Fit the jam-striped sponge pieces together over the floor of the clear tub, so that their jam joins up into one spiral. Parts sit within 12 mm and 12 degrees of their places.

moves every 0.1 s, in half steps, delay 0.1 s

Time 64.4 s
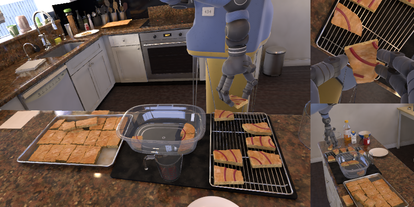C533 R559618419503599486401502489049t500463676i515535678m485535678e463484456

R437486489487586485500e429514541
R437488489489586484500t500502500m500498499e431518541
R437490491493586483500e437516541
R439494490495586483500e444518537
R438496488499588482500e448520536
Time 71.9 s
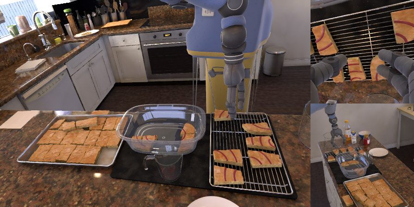C533 R560620403502599488538511592055t500461677i515538678m485539678e472482452

R601536498521456507500
R581546500514464504500
R554552501507472502500
R527548501502482499500
R509538502499492498500
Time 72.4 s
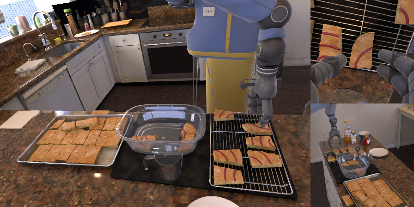C533 R579633402500600501507499600055t500461677i515538678m485539678e494490440

R501518502
hold
R501498504498500501500
hold
R502498501
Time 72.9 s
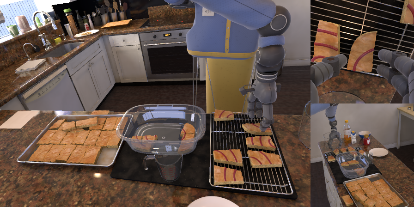C533 R579635403500600500506500600055t500461677i515538678m485539678e494492439

R502500499
R502512499500502500500
R502524499502504499500
R501526502e502520493
R501522502t500504500i500496500m500496500
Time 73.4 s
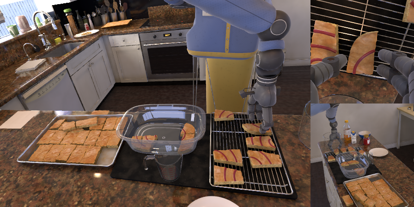C533 R579640402500600501508499600055t500461677i515538678m485539678e494495438

R502516501t500511500i500489500m500489500
R502512501t500511500m500489500
Rt500501500i500499500m500501500
Rt500500499i500500499
hold
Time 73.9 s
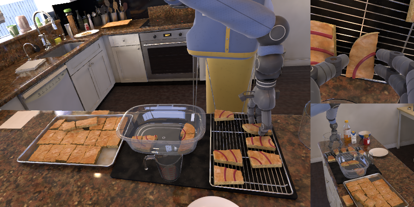C533 R579642402500600500508500600049t500464677i515535678m485535678e495497438

Rt500503499i500497499m500498500
hold
hold
R501474502
R499448502498502501500i500497500
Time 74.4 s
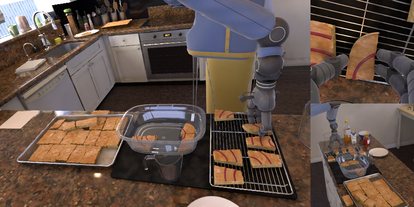C533 R579641402500600500508499600048t500464676i515535678m485535678e494496438

R487426504498512499500
R467414509496522499500e450448535
R434418515489532497500e419448550
R406430521484540494500e385458564
R389446526479544492500e372472574
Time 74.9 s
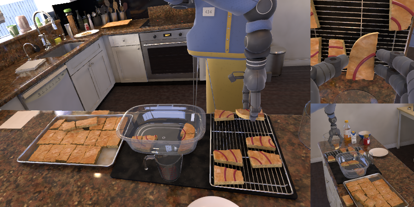C533 R565620405502600491532508594048t500464676i515534678m485534678e476482450

R383464527477546492500e373484578
R381476526479550493500e381496578
R382484523486552494500e393502576
R382490523492554494500e403506576
R382494523498554492500e410508578
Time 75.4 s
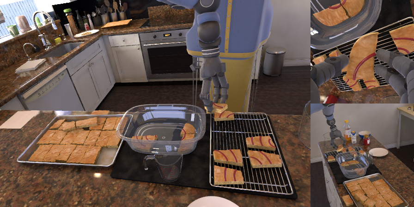C533 R532614411501596473573518566047t500465676i515534678m485534678e444480472

R378498524504554493500e416512578
R379500522509552493500e422512576
R381500520515550494500e434514569
R381500520523548493500e445516562
R385502518527546492500e451518556
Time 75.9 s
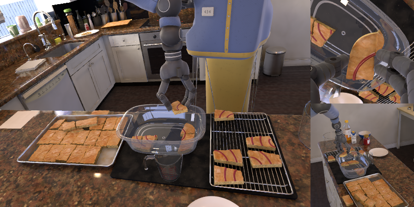C533 R497615418498599485597506524047t500465676i515534678m485534678e424483493

R385506518525542493500e457518552
R399508517517534495500e465520543
R415510516510526499500e469520538
R443514512504518501500e478518525
R467514507502512501500
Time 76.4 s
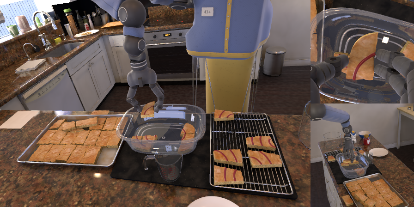C533 R471618422501600499600499494047t500465676i515534678m485534678e414488505

R484508502
R498502501
hold
hold
hold
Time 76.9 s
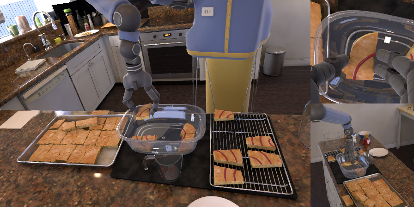C533 R468619423500600500600500492047t500465676i515534678m485534678e414489506

hold
hold
R504496499
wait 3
R504522501
R504550501500502500500
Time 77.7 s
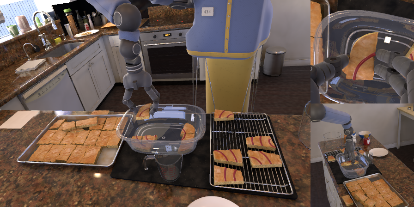C533 R468620422500600500600500492047t500465676i515534678m485534678e414490505

R505570503e494548481
R507578502500502500500e496550478
R506572500e494550481
R502562501e496542485
R502542501
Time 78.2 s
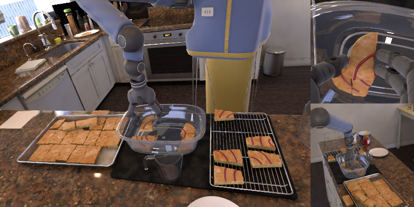C533 R469640423500600501600500491047t500465676i515534678m485534678e413502499

R503526503
R502510501t500501500i500499500
R504502501499500504500t500499500i500501500m500501500
R508492500502500520500t500498500i500502500m500503500e526502459
R513484501505500540500t500496500i500504500m500504500
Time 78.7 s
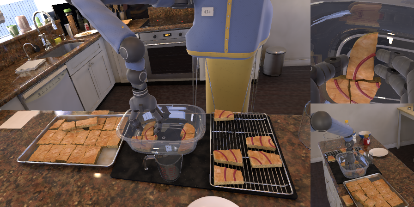C533 R469645423497600500599503490048t500464676i515535678m485534678e415504494

R514482498505500548500t500497500
R512480497504500551500
R504482501504500551500
R495486504506500550500
R485488504504500545500e606492411
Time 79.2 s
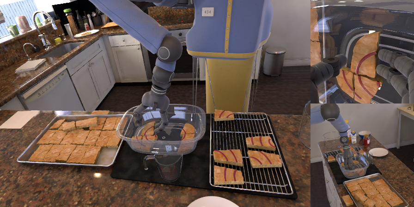C533 R469641423455589504589545492055t500461676i515538678m485538678e442498465

R478492504503500524500e570476453
R476494503e533468486
R480496504e520474496
R490496503e514484498
hold
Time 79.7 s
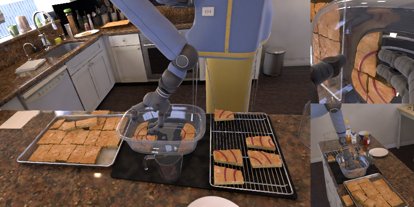C533 R463640423442581505581558493055t500461676i515538678m485538678e453490460

hold
hold
hold
R507488502e510488497
R509474502e519466501
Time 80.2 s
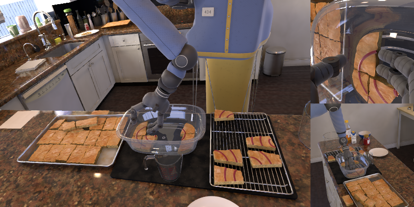C533 R463640423442581506581558493055t500461676i515538678m485538678e455489459

R513454501498500492500e503442524
R516438498497502482500t500498500i500502500m500502500e473436551
R527430484491508484500e476448546
R540432466487516489500e496466524
R557446444479524485500e489482520
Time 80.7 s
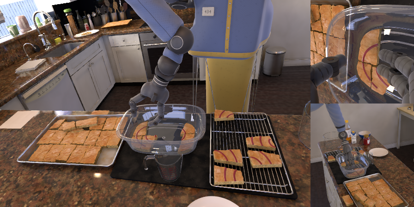C533 R468626421450587503586550486058t500459676i515539678m485539678e454473468

R568464431468528476500e468498526
R565478436463528467500e441516540
R557484444462528463500e421526552
R550490450466526460500e418538555
R552492450468528459500e421548550
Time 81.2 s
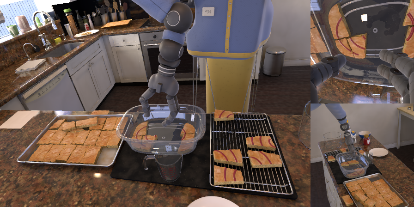C533 R485618403474596486587517453058t500459676i515540678m485540678e440476478

R560494441471534463500e443554527
R568496433476540465500e471552500
R579498426484546471500e502548470
R582498423491550477500e529542448
R584498422498550480500e548540434
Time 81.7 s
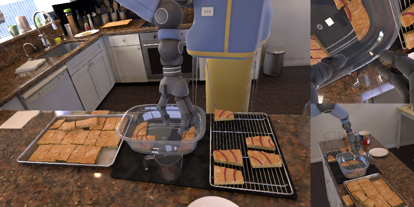C533 R503617385495596471562481424058t500459676i515540678m485540678e438488473

R579498421503550480500e557538432
R575502422514548484500e574540423
R573508427525544485500e592544415
R575522427528542490500e610552410
R571536430526538495500e620562411
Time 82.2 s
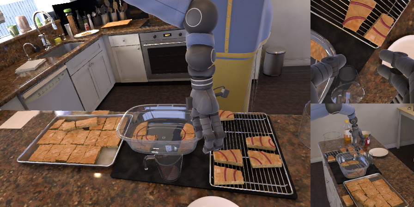C533 R524619363499599486518487403059t500459676i515540678m485540678e462498451

R557552446520534496500e599564432
R537562469510528499500
R517556487502518501500
R506542498500508500500
R501522502
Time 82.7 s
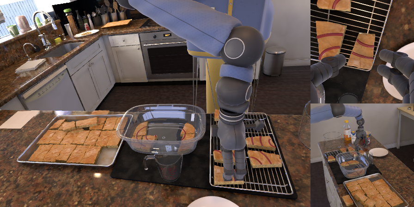C533 R535634353500600500492500400059t500459676i515540678m485540678e478512440

R501506502498500501500
hold
hold
hold
hold
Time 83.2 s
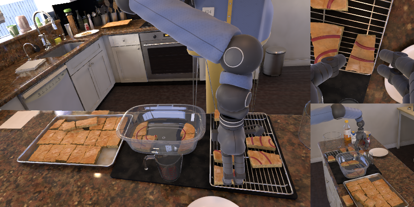C533 R535636353500600500492500400059t500459676i515540678m485540678e478513439

R499498502
hold
hold
hold
R502510501
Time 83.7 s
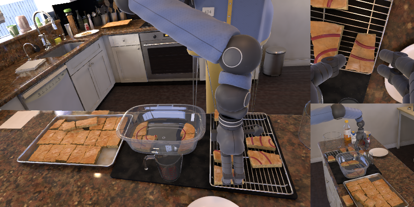C533 R534636353500600500492500400059t500459676i515540678m485540678e478513440

R501522502
R501526502500498500500
R501522502t500504500i500496500m500496500
R502518501t500512500i500488500m500488500
R502512501t500502500i500498500m500498500
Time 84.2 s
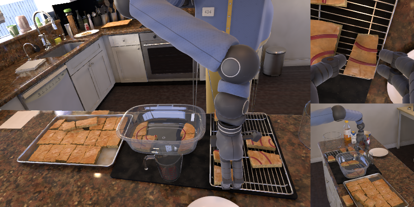C533 R534642353500600500493500400051t500463676i515536678m485536678e478518439

Rt500501500i500499500m500499500
Rt500502499i500499499m500499499
hold
hold
R502476501e510486497
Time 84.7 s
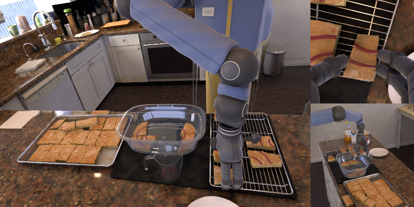C533 R534643353500600500493500400050t500463676i515535678m485535678e478518439

R501452502500498500500e505466503
R498430507496484501500
R491420513490470501500
R479422523482462503500
R468430534476458505500
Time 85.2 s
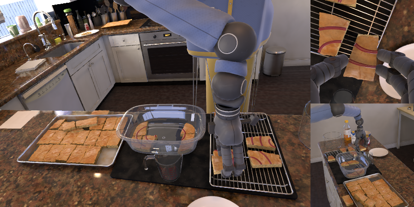C533 R531626355499600492512492401049t500464676i515535678m485535678e470503445

R464446542473456508500e420442562
R459460545474456510500e421448566
R458470549479456512500e430458562
R454478551486454516500e443464556
R450486552495452518500e454466551
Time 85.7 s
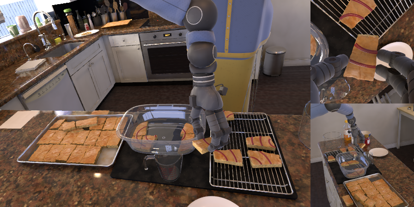C533 R519615368498595469555475420049t500464676i515535678m485535678e450488463

R448490552503450518500e463466546
R450494552509450516500
R448496552511452516500
R448498550518454513500
R449498548527456509500e496478516
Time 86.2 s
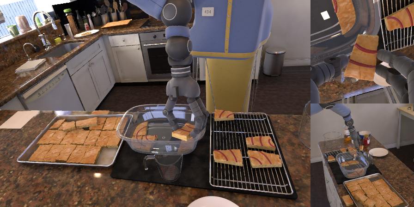C533 R504614382497597475588491454049t500464676i515535678m485535678e441480475

R450500543531458506500e503480510
R452502543530460502500e502488506
R453508545525464501500e496496507
R456510544518470499500e491500511
R468516534510478499500e488508508
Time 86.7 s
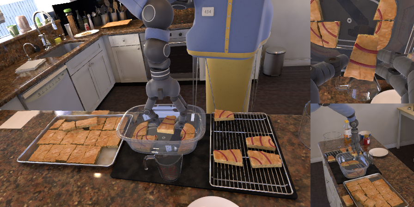C533 R489617395500600498599500488049t500464676i515535678m485535678e440475479

R479516521504484501500e482522503
R493510510e485524500
hold
R504498501
hold
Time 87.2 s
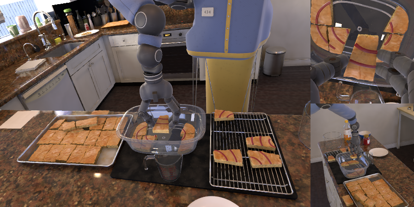C533 R486619398500600500600500495049t500464676i515535678m485535678e437478480

hold
hold
R502524501
R502552499
R502572499500498500500
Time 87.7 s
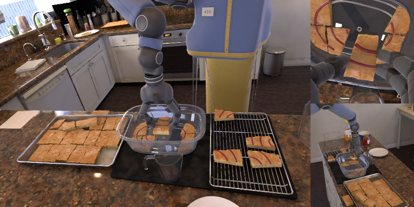C533 R486625398500600501600500495049t500464676i515535678m485535678e437482478

R502578499e477582479
R504572501e475584484
R502562501e489560484
R504542501
R504524501i500499500m500499500
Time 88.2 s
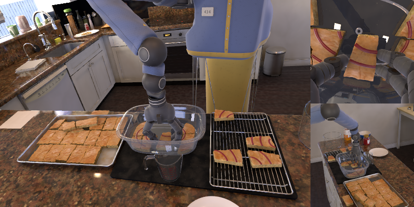C533 R486644398500600501600500495049t500464676i515535678m485535678e434498473

R502512501t500501500
R502502501499500502500t500499500i500501500m500501500
R504494501500500515500t500497500i500502500m500503500
R507488502501500527500t500496500i500504500m500504500
R510486499500500529500i500503500
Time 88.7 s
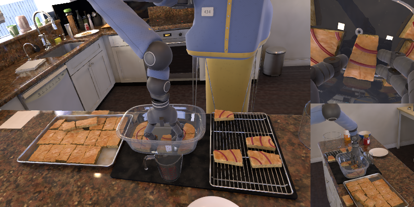C533 R486645398490600501599510496053t500462676i515537678m485537678e439497468

R508486500501500527500t500498500
R494490502501500518500i500501500
R478496504e509494495
R473498506t500499500
R478498504
